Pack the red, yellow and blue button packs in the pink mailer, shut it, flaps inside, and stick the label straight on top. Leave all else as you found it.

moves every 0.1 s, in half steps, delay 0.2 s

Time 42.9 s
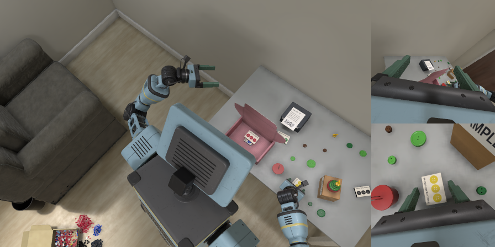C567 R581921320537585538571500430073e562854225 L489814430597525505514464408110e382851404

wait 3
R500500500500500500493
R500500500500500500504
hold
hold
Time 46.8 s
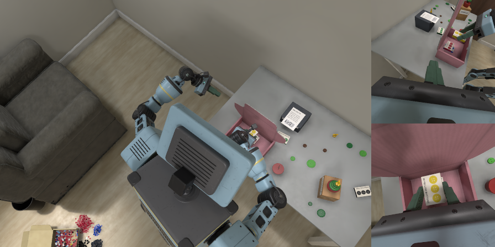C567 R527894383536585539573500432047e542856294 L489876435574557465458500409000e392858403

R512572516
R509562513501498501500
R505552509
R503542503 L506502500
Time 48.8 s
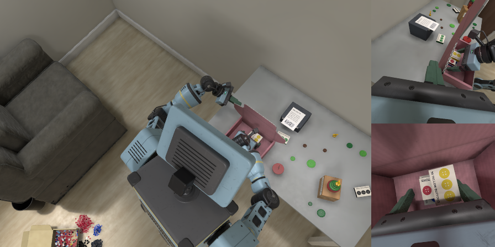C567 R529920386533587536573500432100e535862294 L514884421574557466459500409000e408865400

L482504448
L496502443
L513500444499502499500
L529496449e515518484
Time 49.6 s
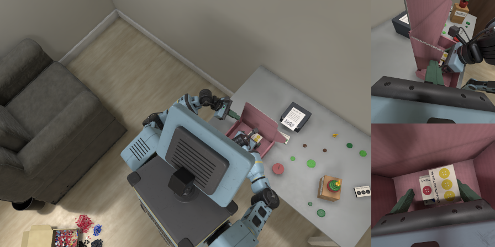C567 R529920386533587536574500433101e535862294 L516885402574557466459500409000e405870394

L558498509
L552500517
L532500514
L505498506
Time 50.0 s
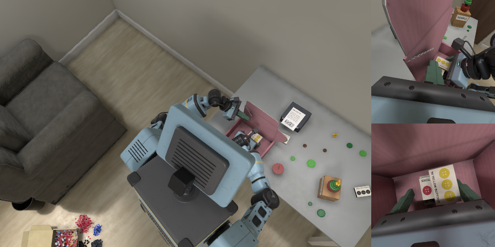C567 R529920386533587536574500433101e535862294 L527884402574557465458500409000e416870395

L469492490
L440480482500500497500
L424464489497506494500e428496499
L426450500493514490510
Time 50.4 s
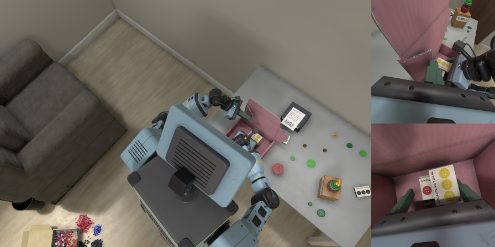C567 R529920386533587536574500433100e535862294 L522882401575557466458500409000e410870395

L439438519492518488500
L454430535492522486529
L478428550491522484500
L504432557491522484516
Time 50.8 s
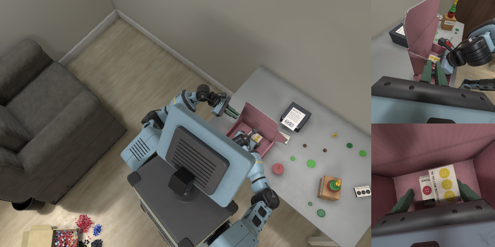C567 R529920386533587536574500433100e535862294 L509869404575548454448500415024e401866398

L536444551491524484500
L558458539489522485500
L546476520493514490500
hold
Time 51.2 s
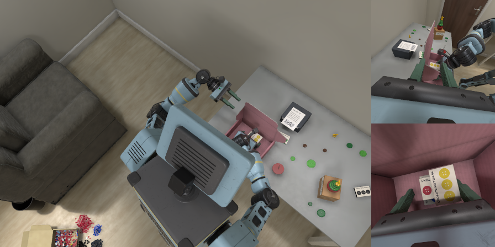C567 R529920386533587536574500433100e535862294 L514857414571535439434501425040e416861405

L501500501
hold
L504504499
L525514480
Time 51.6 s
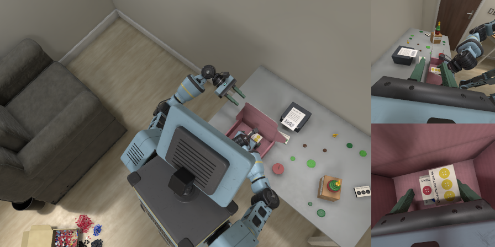C567 R529920386533587536574500433100e535862294 L517856415570534437432502426040e419860406

L547526459
L557530450e538522476
L554528452
L534518471
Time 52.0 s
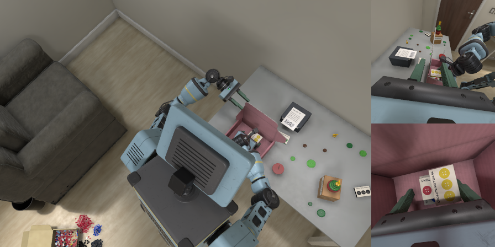C567 R529920386533587536574500433100e535862294 L525860408570534437432502426040e424863403

L512508492500500503500
hold
L499500501500500500460
hold
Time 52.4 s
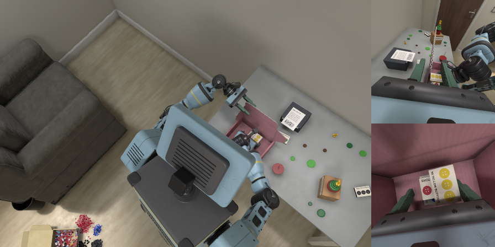C567 R529920386533587536574500433100e535862294 L529862404569534437432501426040e427864401

hold
hold
hold
hold
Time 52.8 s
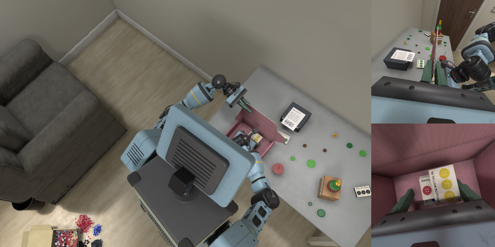C567 R529920386533587536574500433100e535862294 L529862404570534437432502426003e427864401

L501502501501500499500
L500502500512500489500
L497502497522500480500
L496504496528500474500
L496504496529500473500
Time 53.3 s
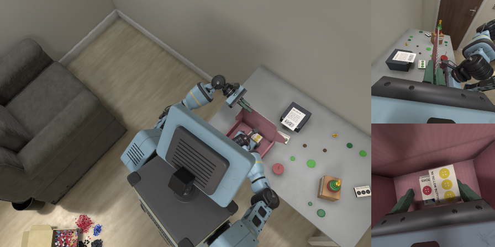C567 R529920386533587536574500433100e535862294 L528862403572534440433512427003e425865400

L497504497529500473500
L499504496529500473500
L499506496529500473500
L499506496529500473500
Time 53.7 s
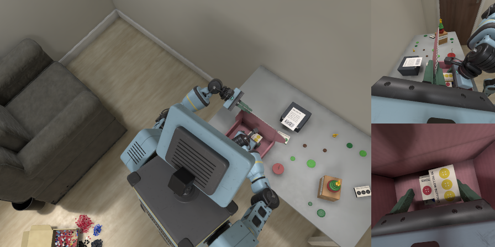C567 R529920386533587536574500433100e535862294 L527863402578532447438540432003e420869397

L500506497529500473500e485522473
L500506497531500471500
L500506497531500471500
L500508497529500473500
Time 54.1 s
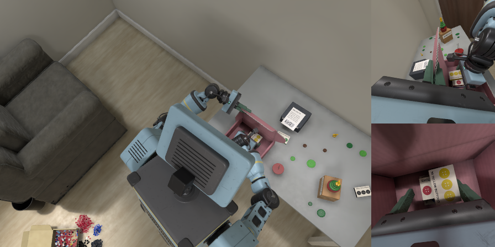C567 R529920386533587536574500433100e535862294 L526863401584527453448564443003e416873392

L500508497529502473500
L500508497529502473500
L502508496529502473500
L502508496525502477500
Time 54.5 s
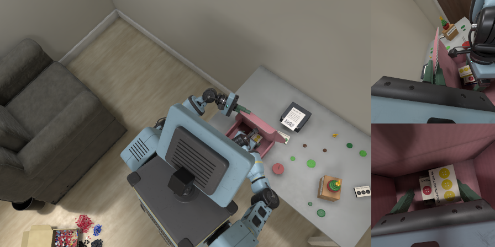C567 R529920386533587536574500432100e535862294 L526864401589519458463584459003e413876387

L501504499507502493500
L503500500487502512500
L504498502478502520500
L504498502478500520500e512490516
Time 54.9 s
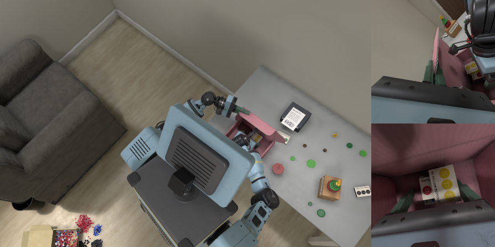C567 R529920386533587536574500432100e535862294 L525865401590517459467587464003e412877386

L504500502485500514500
hold
L503502500
hold
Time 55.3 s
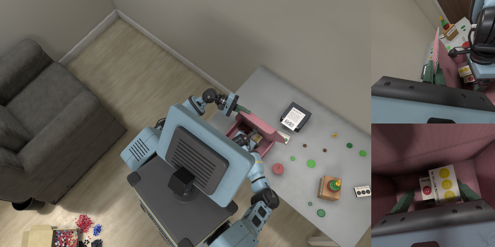C567 R529920386533587536574500432100e535862294 L526864401588521457459579455003e414876388

L503502500499500501500
L504500502490500510500
L506500503481500518500
L506500503477500522500
R500504497 L506500503477500522500
R495468491 L506502503475500523500
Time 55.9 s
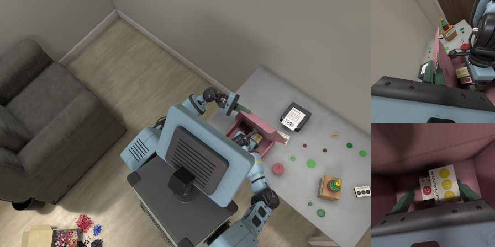C567 R529920386533587536574500432100e535862294 L526864401586524455452570447003e415873391

R488426481499498501497 L506502503477500522500
R488400470501498501500 L503504500485500514500
R493406457504500504482 L501506499494500505500
R513420447508500514500 L500506500
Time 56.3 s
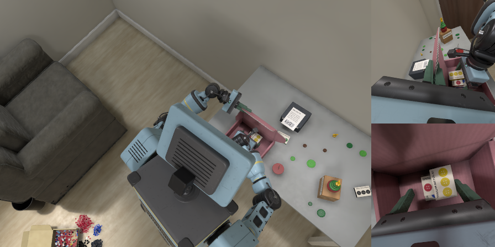C567 R527910383532587536574500433098e540860291 L527863402582529450443553437003e418871395

R533434439513500523476
R552456435516500529500e557510397
R560474436519500532465e549512386
R567486434517500533500e544506380
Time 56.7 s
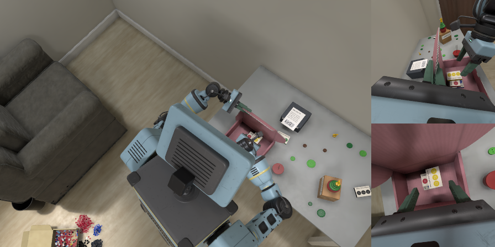C567 R531894372521588543573515434062e552860276 L527863402581529450442551437003e418871395

R569490436519500532466
R571490444519498532500
R572492454519498532480
R573492476519500532500
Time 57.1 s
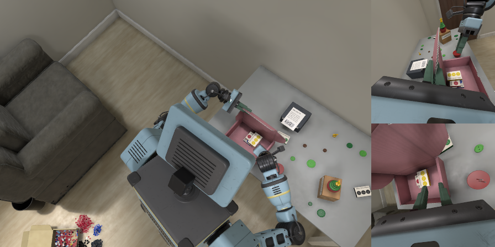C567 R545891358501584555567540438013e560860251 L527863402581529450442551437003e418871395

R572490498519500532500
R574486524519500532500
R574484541519498532500
R569484550517498533500
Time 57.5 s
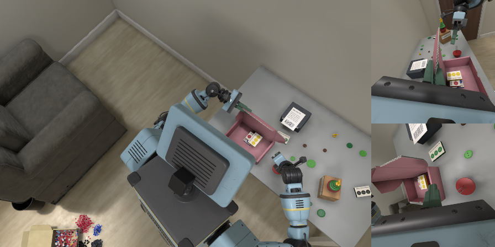C567 R561888354482573566555563445000e563857243 L527863402581529450442551437003e418871395

R562486554519500532500
R539490554519500532500
R512496551517500530500
R474502551517500530500
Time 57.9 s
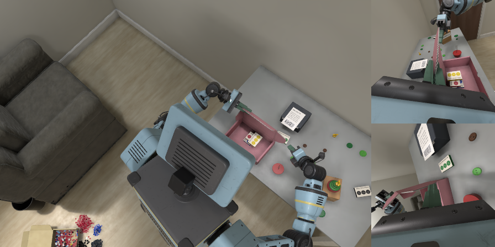C567 R575884365465557575538581456000e562857255 L527863402581529450442551437003e418871395

R449508548516500529500
R458508528511500517500
hold
hold
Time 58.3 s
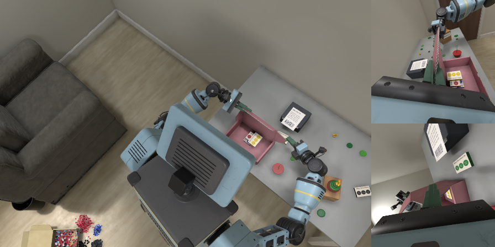C567 R569885375454538580519592466000e556862264 L527863402581529450442551437003e418871395

hold
R481502482499500501500
R464500465499502501500
R453502462
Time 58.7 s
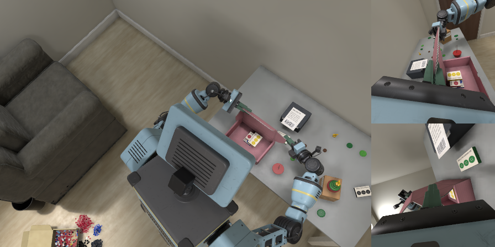C567 R568885375455538581518593467000e555863262 L527863402581529450442551437003e418871395

R449500471
R442502488
R438502504 L503506503
R437500518
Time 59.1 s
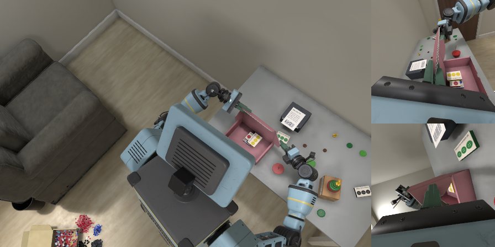C567 R558885368456538581518593466000e553867251 L527863402580529448441551437003e418870395

R442500529
R453500544
R468500554
R485500560
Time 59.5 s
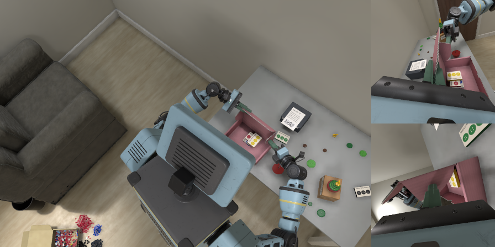C567 R546885372456538581518593466000e550869254 L527863402581529448441551437003e418870395

R501500559
R507498540
R501498510
R488498467
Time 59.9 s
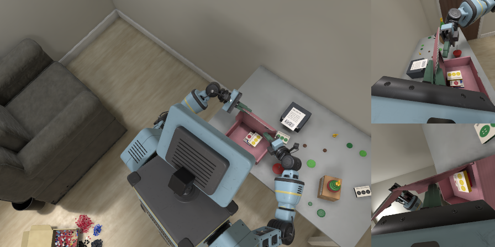C567 R544885384455538581518593467000e549868265 L527863402582530451443552436003e418871395

R477498428
R475494409
R476490404e506504398
R486488400e506494396
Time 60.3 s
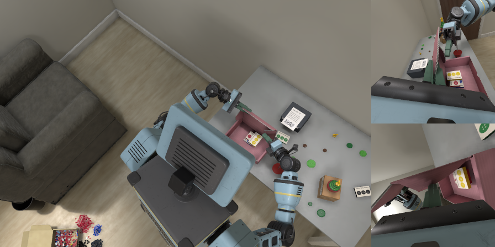C567 R541884374455538581518592466000e549870252 L527863402582530451443552436003e418871395

R498486404e505488403
R503490439e503490439
R502496479
hold
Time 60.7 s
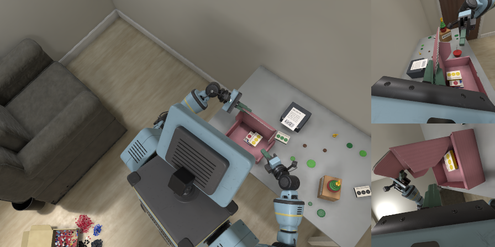C567 R539881354456538581518592466000e551868233 L527863402582530450443552436003e418871395

hold
hold
hold
L501504501500500500533
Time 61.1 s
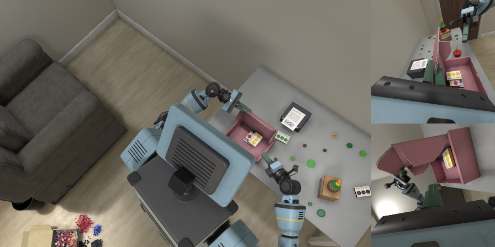C567 R539881353455538581518593466000e551868233 L527863402582530450442551436003e418871395

R500498506503502500510 L496500507
R495476524506514500508 L467488526499500501500
R490452542508528500512 L438480542497500503505
R486438552510534499500 L436494552495500513500
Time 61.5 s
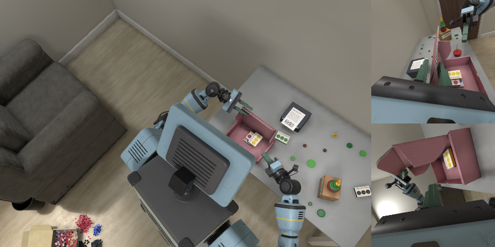C567 R539879355458536583516593467009e550869233 L525862404581530450442551436035e416870396

R483438555513536499511 L456518552491502522490
R487438553513536499500 L480536546489502529500
R491438552511536500506e424552568 L496548537488502534492
R491436552511538500500 L502548534488502534500
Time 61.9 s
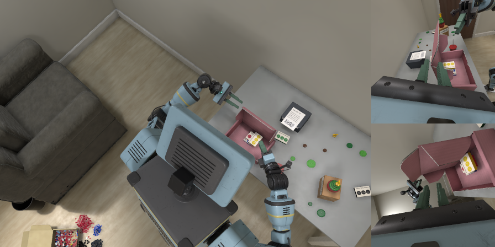C567 R535866366481529594509596472019e543875242 L515865415576538448435538434020e411864402

R490438551511538500505 L503550533489502532495
R488442552511538498500 L506556530489502532500
R490450548510534499500 L509560524488502531500
R492468529507522499500e469500546 L507540513494500520500
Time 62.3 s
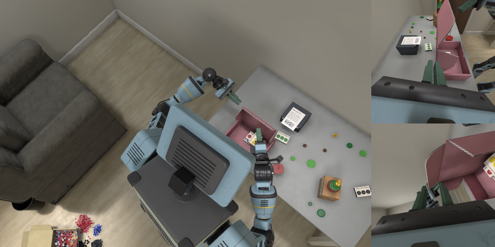C567 R533853378507521598502598479030e524884260 L515876422564550442427516433005e420859407

Re539486504 L503514506498500507500
R501500499e574476486
R501500499e580470486
Re578464490
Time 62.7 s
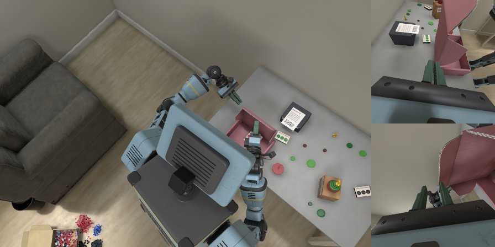C567 R532848381517518597501598482030e527882264 L516881423559553440426507433005e425857408

Re575460493 L500502500
Re571456494
R500500500e568452497
Re565450499
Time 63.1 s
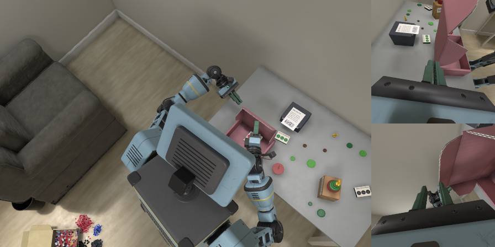C567 R532848381517518597501598482030e543874262 L516881423559553440426507433005e425857407

R498498507501502501503e548456510 L503510500500500503495
R489486529506516500500e494490546 L516544499497500508500
R478478553508528500500 L528574495495502513500
R468484568508534500500 L534592484497502511500
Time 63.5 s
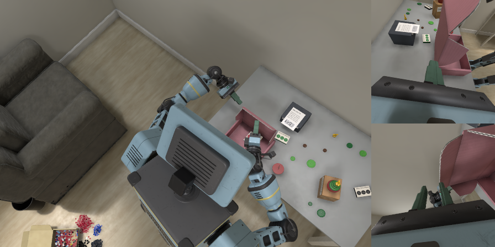C567 R531847384522516596500599484033e550866266 L518884423558554439426504433000e427857407

R466488572511536500500 L539586477
R464494572511536500500e401504596 L542586472
R465494565510534499500e419486586 L538576473
R479496539507520499500 L522546482
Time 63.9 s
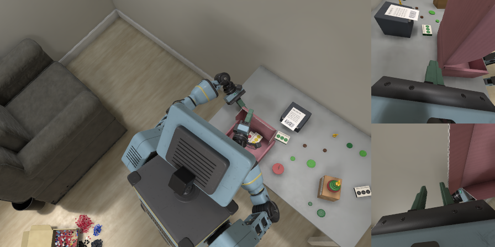C567 R524845399546509589496600492033e530870287 L526903419555556438425500434000e440858403

L507516496
R499502499
hold
hold
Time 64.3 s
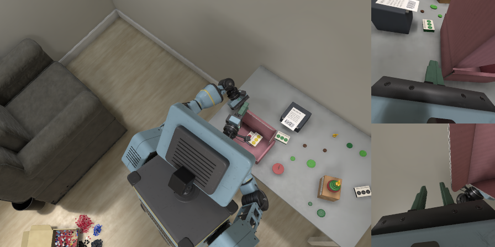C567 R522844404553506584496600495033e524868293 L529909416555556438425500434000e444858401

hold
hold
R500500500
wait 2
R510516507500504497503 L493502490
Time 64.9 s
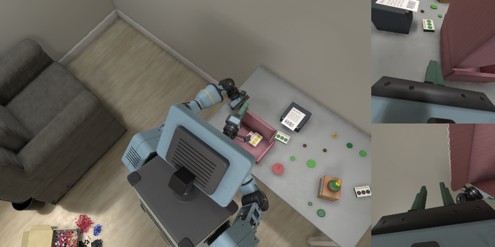C567 R521844404553506584496600495033e524868293 L529909416555556438425500434000e444858401

R515532510502506496506 L487502480
R499534496509504495500 L484504474500498500500
R477526475514500492505 L485502478
R470534468513500491500 L492504486
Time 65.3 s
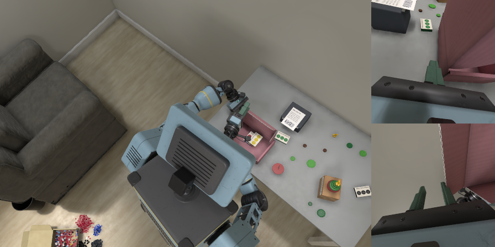C567 R523848405556502583499600498038e523870292 L527909413555556438426500433000e438862400

R474540472512500492512 L499500496
R479548481507500496500
R485554487501500499507
R490544490488500508500
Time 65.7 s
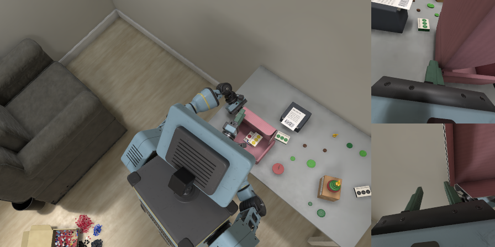C567 R517856399556492583505600507053e521875286 L526910411555556439426500433000e436864399

R493532493475500518504e494504497
R495522494470500520500
R496520496468500522504
R497520497468500522500
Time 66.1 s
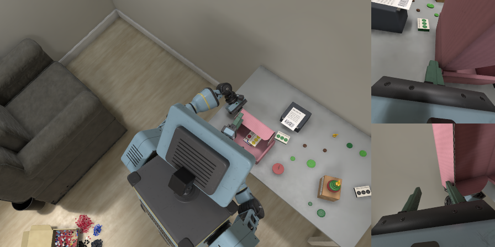C567 R515862397556508583496600493062e519876285 L526910411555556439426500433000e436864399

R499522496468500522500 L499500501
R499524496468500522500
R499524496467500523500
R499526496467500523500e503480527
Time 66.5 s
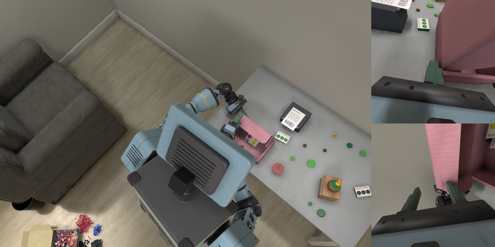C567 R514866396552534578481594471065e516875288 L526910411555556439426500433000e435864399

R497528494468500522500e517474530
R499530493468502522500e520470530
R497534491468502522486e517474527
R491540487473500517500e508486514
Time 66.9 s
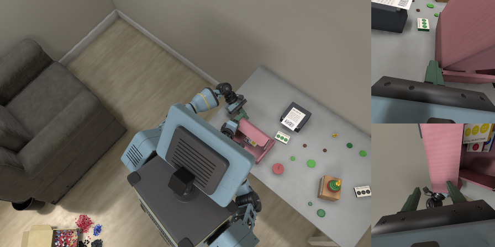C567 R513871395545559567467581451065e518870294 L526910411555556439426500433000e435864399

R482550478478500512478e503500500
R477550475e502512485
R478548477500500500500
R486534485
